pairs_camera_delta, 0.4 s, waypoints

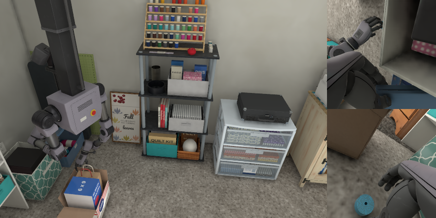R -710 530 2077, -3 85 53, -45 46 -76, 64, tips 15 7 124, 24 87 125, 5 86 125, -14 86 122, -36 86 110. L -951 274 2028, -20 9 98, -81 -57 -12, 15, tips 15 -29 124, 21 -57 126, 5 -61 125, -11 -52 120, -29 -54 110. Base. Camera 1679, 1 -83 -55

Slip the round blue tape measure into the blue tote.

R: position x=+7 y=+8 z=-5 rotation rx=-1.8 ry=-0.7 rz=+0.6 grip=+1 thumb thumb_x=+0 thumb_y=+0 thumb_z=+0 index index_x=+0 index_y=+0 index_z=+0 middle middle_x=+0 middle_y=+0 middle_z=+0 ring ring_x=+0 ring_y=+0 ring_z=+0 little little_x=+0 little_y=-1 little_z=+0 | L: position x=+0 y=-1 z=+2 rotation rx=+0.0 ry=+0.0 rz=+0.1 grip=-15 thumb thumb_x=+2 thumb_y=-34 thumb_z=-14 index index_x=-2 index_y=+21 index_z=-9 middle middle_x=+0 middle_y=+11 middle_z=-5 ring ring_x=+0 ring_y=+3 ring_z=-1 little little_x=+0 little_y=+0 little_z=+0 | base forward=+0 left=+0 turn_left=+0.0
